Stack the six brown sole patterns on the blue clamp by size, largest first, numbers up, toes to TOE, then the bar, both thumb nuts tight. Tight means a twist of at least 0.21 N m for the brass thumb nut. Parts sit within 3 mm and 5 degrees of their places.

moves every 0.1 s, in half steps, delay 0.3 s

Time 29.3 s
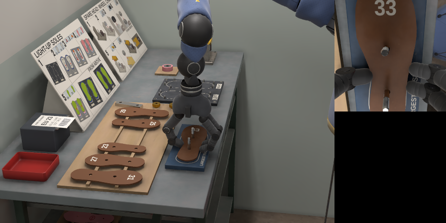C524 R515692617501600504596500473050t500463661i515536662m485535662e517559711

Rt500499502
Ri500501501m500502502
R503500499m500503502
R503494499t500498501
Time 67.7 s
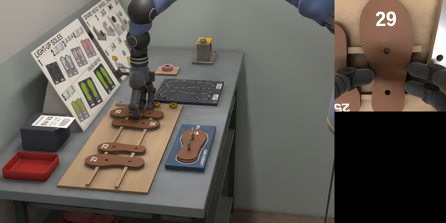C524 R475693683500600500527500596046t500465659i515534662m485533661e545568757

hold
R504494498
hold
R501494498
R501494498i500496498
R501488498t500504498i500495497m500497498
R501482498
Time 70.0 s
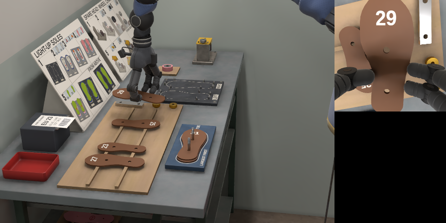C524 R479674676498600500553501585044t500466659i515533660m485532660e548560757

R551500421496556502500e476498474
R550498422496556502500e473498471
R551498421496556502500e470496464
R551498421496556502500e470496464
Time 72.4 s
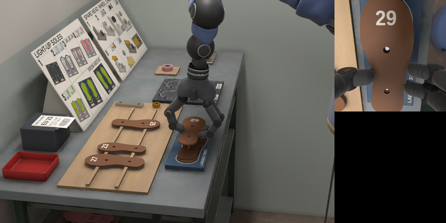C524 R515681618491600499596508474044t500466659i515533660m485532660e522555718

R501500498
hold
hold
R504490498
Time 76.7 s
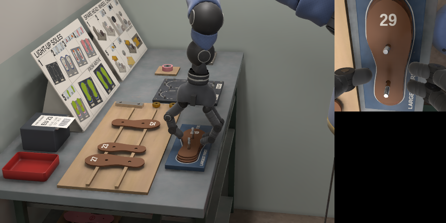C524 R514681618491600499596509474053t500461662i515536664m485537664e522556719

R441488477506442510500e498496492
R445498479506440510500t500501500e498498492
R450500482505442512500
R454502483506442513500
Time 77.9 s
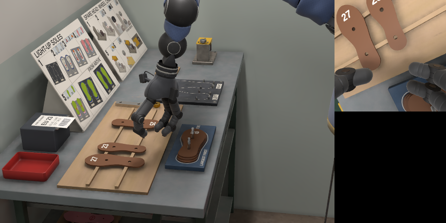C524 R483676608475597493558521579052t500462662i515536664m485537664e521551712

R453502482511454513500e494502487
R462500485507464511500e495504493
R474500489505476507500
R482500494504486505500
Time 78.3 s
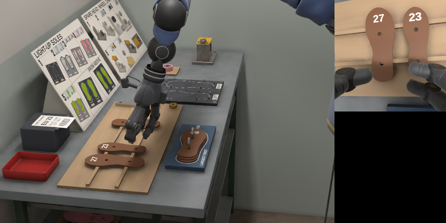C524 R473677605470595490526518595052t500462662i515536664m485537664e520552710

hold
hold
hold
R496504495500502496500
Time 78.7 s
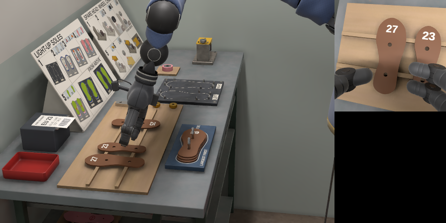C524 R467677603467594489510515598052t500462662i515536664m485537664e519552708

R490512494503502488500
R480522491507504476500
R476530490510506467500
R476540490513508461500
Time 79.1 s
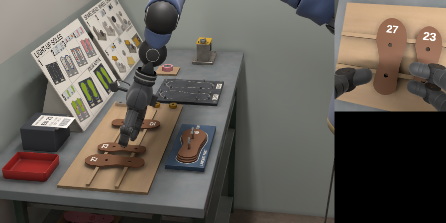C524 R466679603471595490511514598052t500462662i515536664m485537664e518553706

R483544493513508461500
R492536493510506476500
R499522497
R504508500500500500500
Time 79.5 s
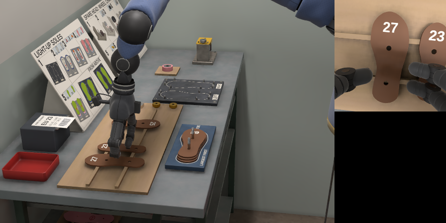C524 R462687601496600498518502598052t500462662i515536664m485537664e511558693

hold
hold
hold
hold
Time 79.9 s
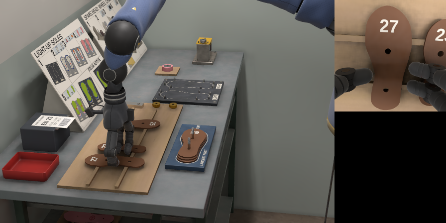C524 R462691601500600500519500598052t500462662i515536664m485537664e510561690

hold
R503502499
R502506501
R500510500
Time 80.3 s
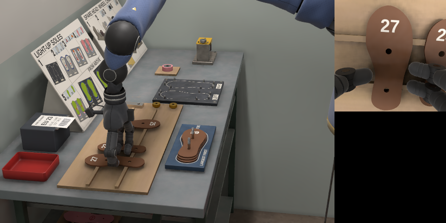C524 R462691601500600500519500598052t500462662i515536664m485537664e510561690

R501508498
R504506498
R503502499
hold
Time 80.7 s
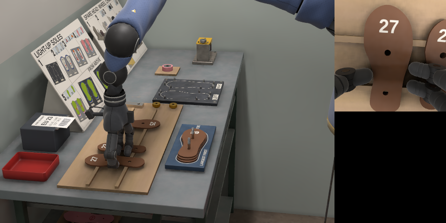C524 R462693601500600500519500598052t500462662i515536664m485537664e510562690

hold
Rm500501500
hold
Rt500503497i500496497m500496497
Rt500505497m500495497
Rt500502498i500501499
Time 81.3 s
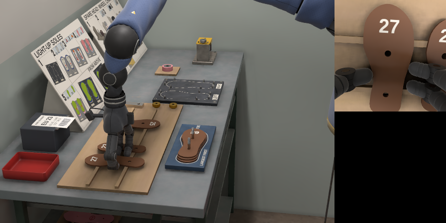C524 R462693602500600500519500598052t500462662i515536663m485537663e509562690

Rt500498501i500502501m500497499
Ri500501501m500494499
Rt500501501i500498499m500498499
Rt500505498i500495497m500497498
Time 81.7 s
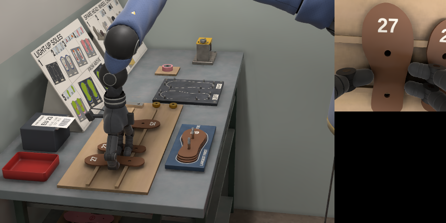C524 R462694602500600500519500598048t500463660i515536662m485532661e509563690

Rt500507497i500494497m500497498
hold
hold
R502494497m500496500
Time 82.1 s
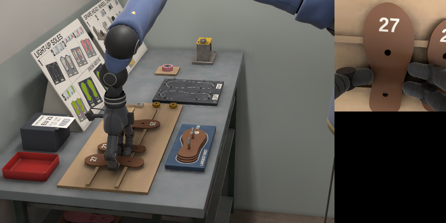C524 R462694602500600500519500598045t500464660i515534660m485530659e509563690

hold
R503494499m500496499
R503494499
R503492499
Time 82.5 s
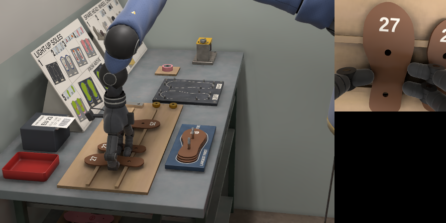C524 R462693601500600500519500598045t500465660i515534660m485529660e509563690

R501488498
R503484499
R504474498e505486496
R504470498
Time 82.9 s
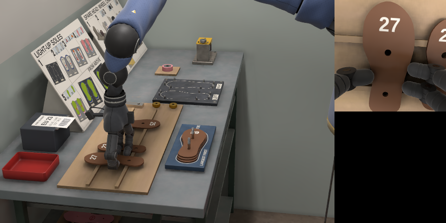C524 R462692601500600500519500598044t500465660i515534660m485529660e510562690

R501476498
hold
hold
hold
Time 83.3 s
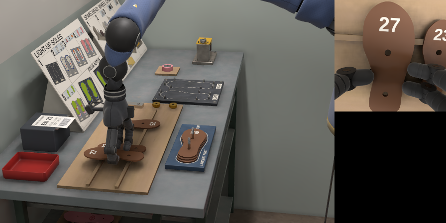C524 R462688601500600500519500598044t500465660i515534660m485529660e511558690

R504486498500502500500
R504474498500508500500
R507458500500518500500
R512448503500528500500
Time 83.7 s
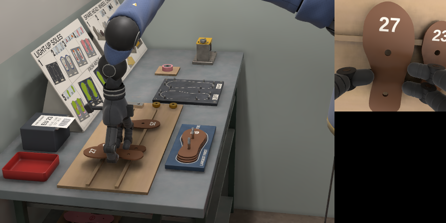C524 R462687601500600500520500598044t500465660i515534660m485529660e511558690

R528444507500540500500
R545448514500548500500
R559464518500552500500
R567480520501554498500e513500542
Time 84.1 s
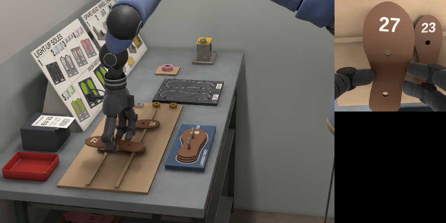C524 R463679602500600499534501594044t500465660i515534660m485529660e513556692

R568494519501554498500e510506538
R567496520501556498500e509510540
R567498520499556497500e508514542
R567498520499556497500e515496534
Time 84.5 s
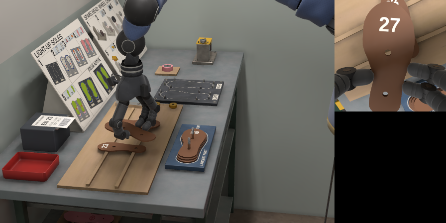C524 R477673606499600499570501571044t500465660i515534660m485529660e517554703

R567500520499554497500e520480525
R567498520501554498500e518486529
R570498520501554498500e512504535
R571500521499554497500e512512539
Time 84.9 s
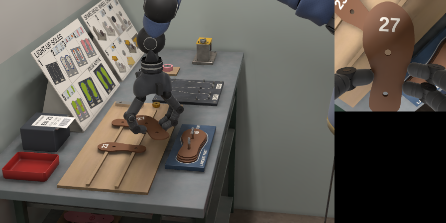C524 R489673610500600499591501542044t500465660i515534660m485529660e519554709

R574500524499552497500
R574504524501548498500
R563516518501536498500
R547526511501522498500
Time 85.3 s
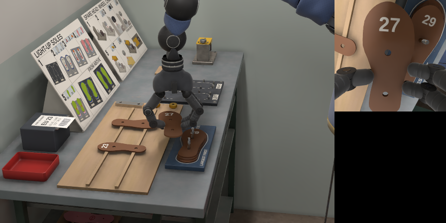C524 R503673615500600499600500504044t500465660i515534660m485529660e522552716

R526530506499510497500
R511524502
R503512499500500500500
hold
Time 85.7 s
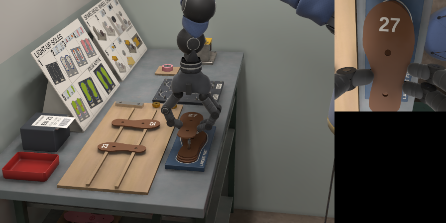C524 R515677619500600499598500481044t500465660i515534660m485529660e523555721

hold
Rt500504498m500495498
hold
R501500498e502500504
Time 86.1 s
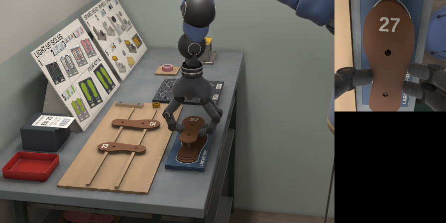C524 R515680619500600499598499480044t500465660i515534660m485529660e523558721

R503502499
R504502498
R502504497
R501506498
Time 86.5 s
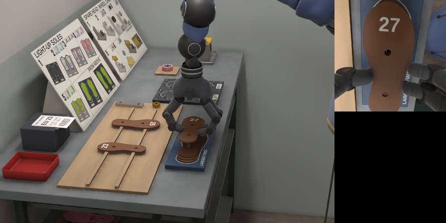C524 R515681619500600499598499480044t500464659i515534660m485529659e523558721

R503506499
R503502499
hold
hold
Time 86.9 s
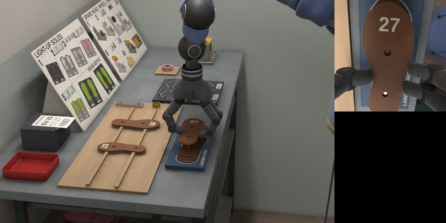C524 R515682619501600499598499480044t500464659i515534660m485529659e522558721

R501506498
R501514498
R503520499
R503522499
R503520499
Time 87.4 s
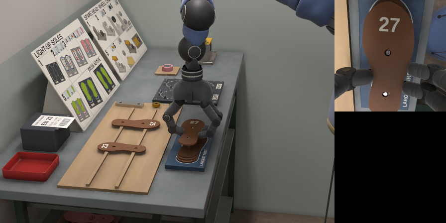C524 R515684619500600499598499480044t500464659i515534660m485529659e521560721

R502518497
hold
R503502499
hold
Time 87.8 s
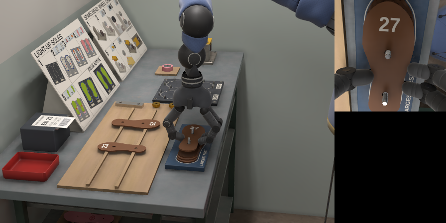C524 R515688619501600499598499480044t500464659i515534660m485529659e520563720

hold
Rt500503499i500497499m500497498
Rt500501500i500499500m500499500
Rt500499501i500501500m500501500
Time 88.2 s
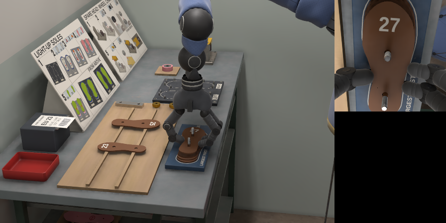C524 R515689619500600499598499480044t500464659i515534660m485529659e520564720

Rt500498503i500502502m500502500
Rt500497505i500503504m500503500
Ri500502503
Rt500495504
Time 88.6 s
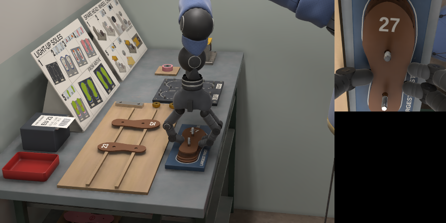C524 R515689619500600499598499480046t500464659i515535661m485530660e520563720

R501502498t500496503
R501502498t500493503
R501500498t500495502
R501492498t500501498m500504504
